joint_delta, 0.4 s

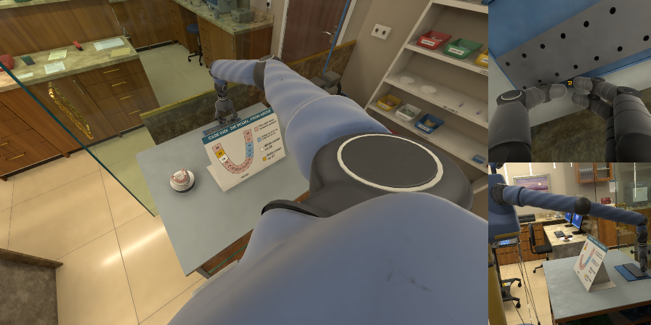R joints 75 41 -98 37 -71 3 38, 895 -682 896, -2 -6 -100, 65 75 -5, 8, tips 0 -16 158, 15 15 160, -15 14 160. Torso joints 916. Base. Head -45 52. Camera 112 -63 1724, 43 -43 -79, -71 -71 0

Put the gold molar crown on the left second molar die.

R498497500494503501498499t500500501i500500500m500500500 B500500500
